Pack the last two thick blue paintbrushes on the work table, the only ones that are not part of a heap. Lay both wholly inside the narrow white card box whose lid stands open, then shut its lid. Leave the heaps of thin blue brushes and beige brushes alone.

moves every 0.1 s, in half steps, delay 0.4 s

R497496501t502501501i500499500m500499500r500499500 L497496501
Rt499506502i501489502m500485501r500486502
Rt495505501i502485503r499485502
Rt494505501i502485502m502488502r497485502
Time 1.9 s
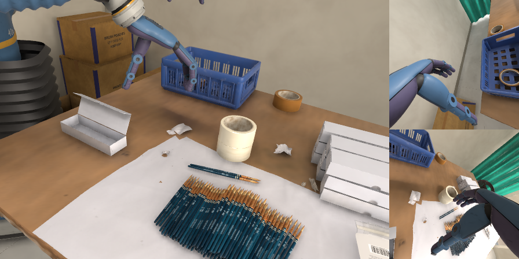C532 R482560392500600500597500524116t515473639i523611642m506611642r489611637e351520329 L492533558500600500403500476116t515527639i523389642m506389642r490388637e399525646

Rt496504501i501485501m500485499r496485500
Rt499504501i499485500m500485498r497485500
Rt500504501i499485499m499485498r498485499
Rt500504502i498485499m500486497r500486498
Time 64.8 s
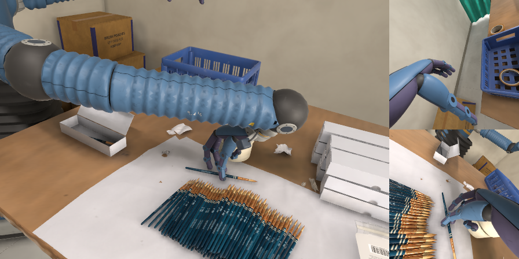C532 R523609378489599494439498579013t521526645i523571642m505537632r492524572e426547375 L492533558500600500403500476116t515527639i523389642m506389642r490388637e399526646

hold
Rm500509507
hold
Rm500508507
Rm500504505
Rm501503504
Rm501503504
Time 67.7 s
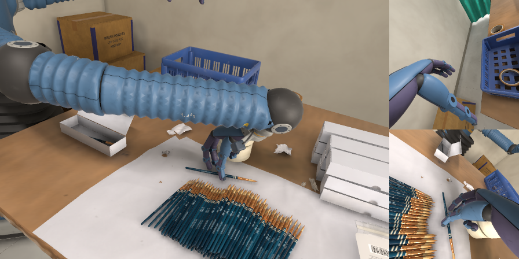C532 R523609378495600497439499579019t520526645i523571642m505549642r492524572e422547370 L492533558500600500403500476116t515527639i523389642m506389642r490388637e399526646

Rm500497495
Rm500498495
Rm499498496
hold
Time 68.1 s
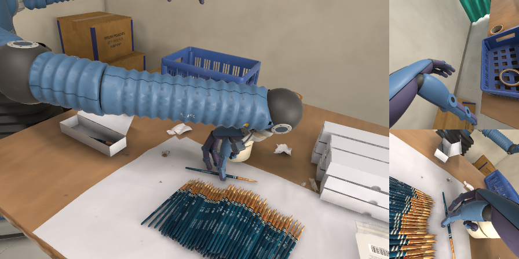C532 R523609378495600497439499579016t519524645i523571642m506539635r492524572e422547370 L492533558500600500403500476116t515527639i523389642m506389642r490388637e399526645

Rm500499499
hold
hold
Rt500502500m500505506
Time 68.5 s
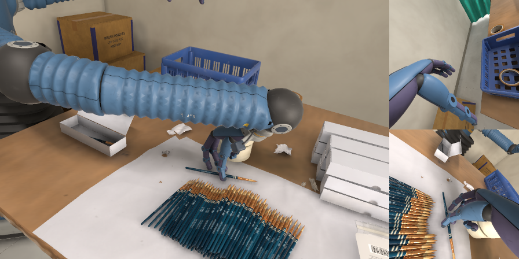C532 R523609378495600497439499579014t519524645i523571642m505536629r492524572e422547370 L492533558500600500403500476116t515527639i523389642m506389642r490388637e399526645

Rm500509507
Rm500509507
Rm501507506
hold
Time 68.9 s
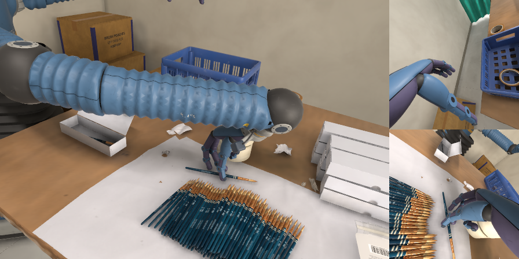C532 R523609378495600497439499579014t519524645i523571642m505535628r492524572e422547370 L492533558500600500403500476116t515527639i523389642m506389642r490388637e399526645

Rm500503504
Rm500503503
hold
Rm500501501
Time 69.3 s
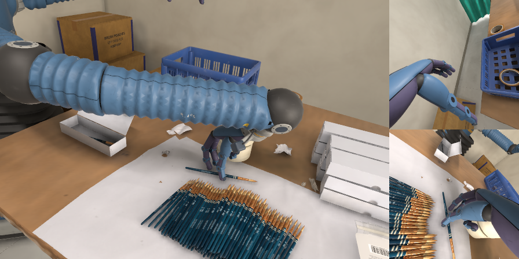C532 R523609378495600497439499579018t519526645i523571642m506546638r492524572e422547370 L492533558500600500403500476116t515527639i523389642m506389642r490388637e399526645

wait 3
R497496503
R497498503
hold
R496498501t499500500
hold
hold
Rt499501500
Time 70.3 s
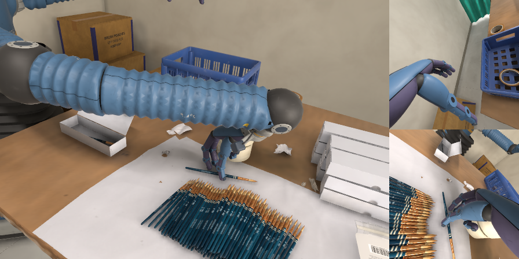C532 R523609378495600497439499579019t519526645i523571642m506549642r492524572e422547370 L492533558500600500403500476116t515527639i523389642m506389642r490388637e399526646

Rt500509499
Rt500513498
hold
Rt500507499
Rt500504499
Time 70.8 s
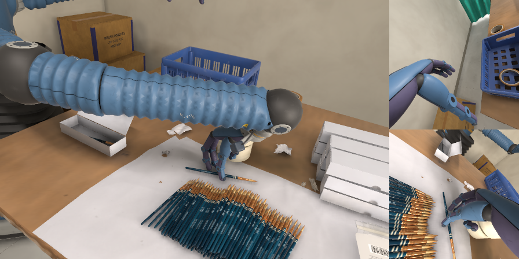C532 R523609378495600497439499579019t518526644i523571642m506549642r492524572e422548370 L492533558500600500403500476116t515527639i523389642m506389642r490388637e399526645

Rm501499501
Rt501505499
hold
Rm500498500
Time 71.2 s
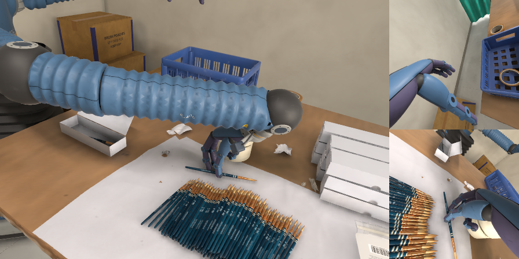C532 R523609378495600497439499579006t519539643i523571642m506549642r492524572e422548370 L492533558500600500403500476116t515527639i523389642m506389642r490388637e399526645

R497498501
Rt499502499m499498499
Rt498502499
Rt497502500m498498498
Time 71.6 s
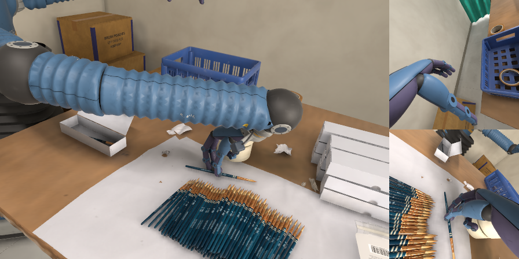C532 R523609378495600497439499579003t521542643i523571642m507549643r492524572e422548370 L492533558500600500403500476116t515527639i523389642m506389642r490388637e399526645

Rm499498497
R497494501
R497490503i500499500m501498498
R497480503m502497499
R496472501m502496499
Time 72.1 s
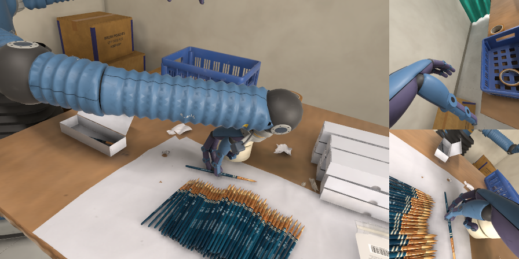C532 R523609378495600497439499579002t520543643i523571642m505549642r492524572e422548370 L492533558500600500403500476116t515527639i523389642m506389642r490388637e399526645

R496478501m502495499
hold
hold
Rt502501500i500501500m498502500
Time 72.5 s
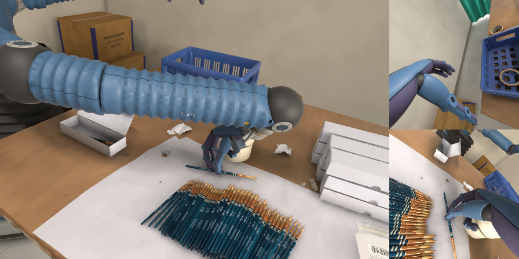C532 R523607378495600497439499579003t520543643i523570642m506550642r492524572e422547370 L492534558500600500403500476116t515527639i523389642m506389642r490388637e399526645

Rt496483501i500499500m498492494
Rt496479502m498487492
Rt496479501m499488492
R497494501t498488500m499492493
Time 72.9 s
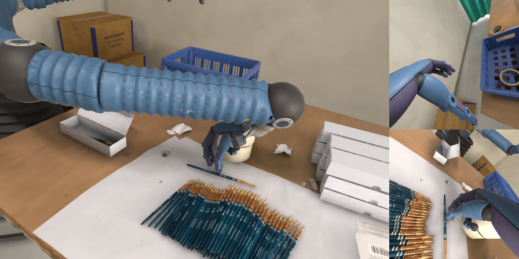C532 R523606378495600497439499579001t519543643i523570642m508547642r492524572e422546370 L492533558500600500403500476116t515527639i523389642m506389642r490388637e399526646

Rm499496495
Rm500497495
Rm499498495
Rm499498495
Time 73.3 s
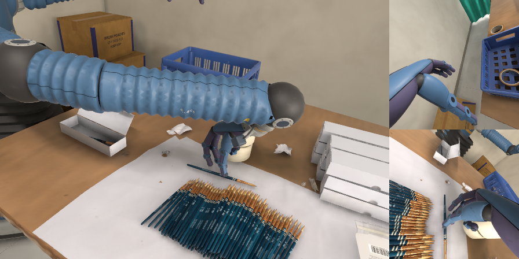C532 R523606378495600497439499579015t516522644i523569642m505535633r492524572e422546370 L492533558500600500403500476116t515527639i523389642m506389642r490388637e399526645

Rm500498495
Rm500498495
Rm500498495
Rm500498495
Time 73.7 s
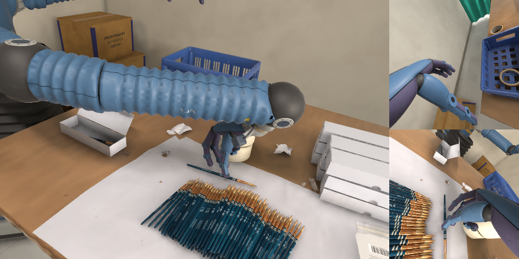C532 R523606378495600497439499579016t515519644i523569642m505532627r492524572e422546370 L492533558500600500403500476116t515527639i523389642m506389642r490388637e399526646

Rm500498495
Rt500506500m501509509
Rm501510509
Rm501510509
Rt499501500m500507506
Rm500504505
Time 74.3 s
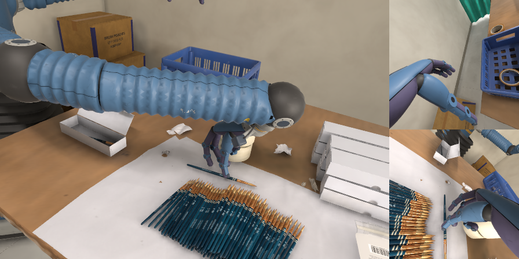C532 R523606378495600497439499579015t515519644i523569642m505530620r492524572e422546370 L492533558500600500403500476116t515527639i523389642m506389642r490388637e399526646

Rm500503504
Rm500502504
Rm500503504
Rm500503504
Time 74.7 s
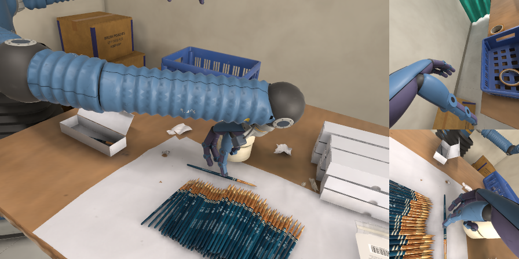C532 R523606378495600497439499579015t515525644i523569642m506541631r492524572e422546370 L492533558500600500403500476116t515527639i523389642m506389642r490388637e399526646

Rm500503504
Rm500503504
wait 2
R497498501503510499500
R496502501503522497500
R494504500503526497500
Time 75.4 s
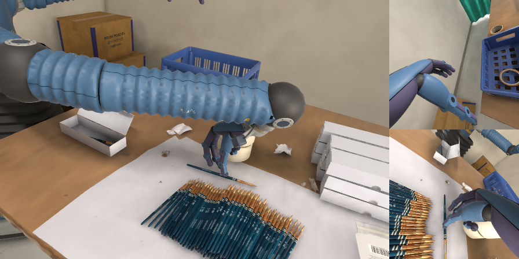C532 R523606378495600497439499579020t515525644i523569642m506549642r492524572e422546370 L492533558500600500403500476116t515527639i523389642m506389642r490388637e399526646

R494504500503522497500
R497504501503512499500
R497504501500504500500
R497502501497500501500
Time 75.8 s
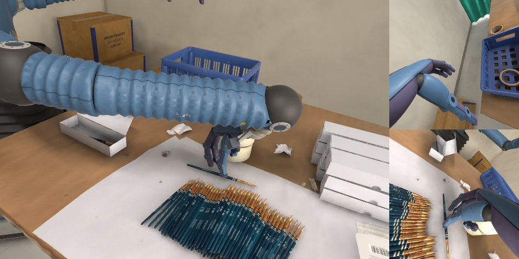C532 R523607378495600499447499585020t515525644i523569642m506549642r492524572e420547368 L492534558500600500403500476116t515527639i523389642m506389642r490388637e399526645

R496500501496500501500
R496500501
hold
Rt501501500
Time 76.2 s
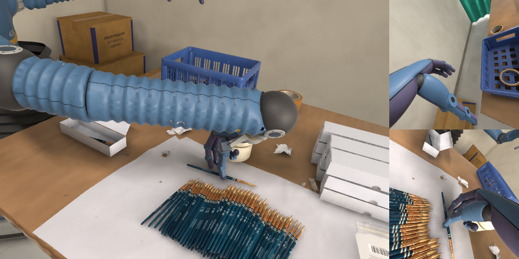C532 R523609378496600500454498589020t515525644i523569642m506549642r492524572e418549365 L492534558500600500403500476116t515527639i523389642m506389642r490388637e399526646

R497498501
Rt502502500
Rt502501500
Rt502510499m501499499
Rt501515498
Rt499513498
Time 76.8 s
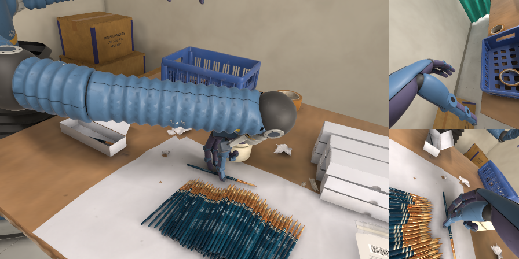C532 R523609378496600498454500589019t515525644i523569642m506549642r492524572e418549365 L492533558500600500403500476116t515527639i523389642m506389642r490388637e399526645

Rt497507499
Rt495504499m499498500
Rm499497500
Rm499495500
Rm499494499
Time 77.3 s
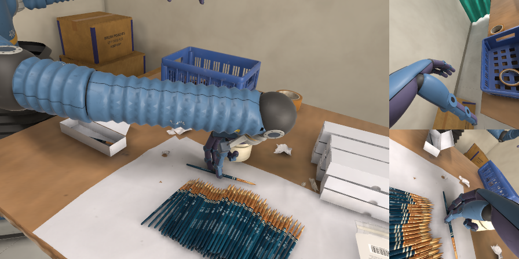C532 R523609377496600498454500589008t517537643i523569642m507550642r492524572e418549365 L492533558500600500403500476116t515527639i523389642m506389642r490388637e399526645

Rt500503500m500492498
Rt502503499m500492496
hold
hold
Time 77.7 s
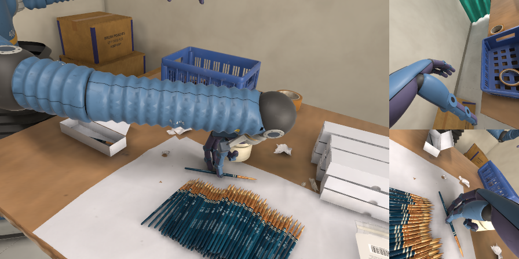C532 R522609378496600498454500589007t513537643i523569642m505550643r492524572e418549365 L492533558500600500403500476116t515527639i523389642m506389642r490388637e399526645

hold
R497494501t500505499m501501499
R497490501m502501498
R497480501
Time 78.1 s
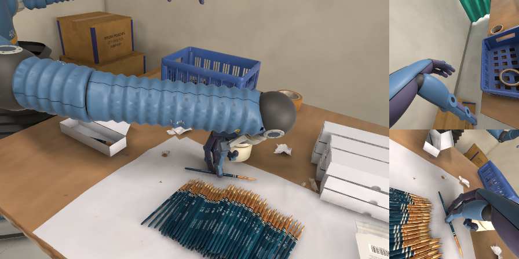C532 R523609378496600498454500589006t516538643i523569642m505549643r492524572e418549365 L492534558500600500403500476116t515527639i523389642m506389642r490388637e399526645

R497472501t498503499m501496496
R496478501m499492496e510492512
Rt497502499m498490496
hold
hold
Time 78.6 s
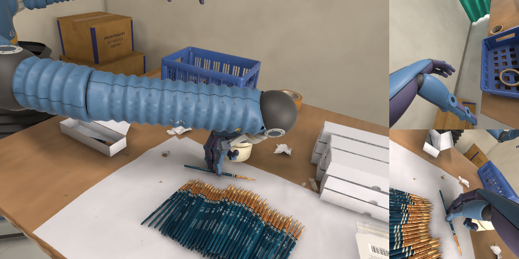C532 R523608378496600498454500589005t517541643i523569642m507553643r492524572e418548365 L492534558500600500403500476116t515527639i523389642m506389642r490388637e399526645

hold
hold
R492490505
R485484507
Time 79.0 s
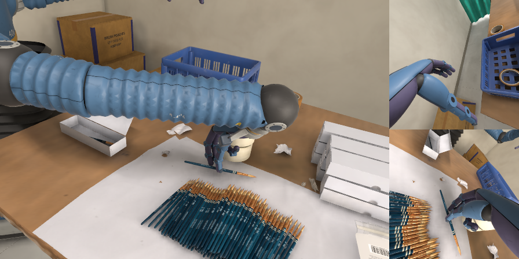C532 R522606377496600498454500589005t516541643i523569642m506552643r492524572e418547365 L492533558500600500403500476116t515527639i523389642m506389642r490388637e399526646

R476478506
R471472511
R461468513
R452464514503502499500
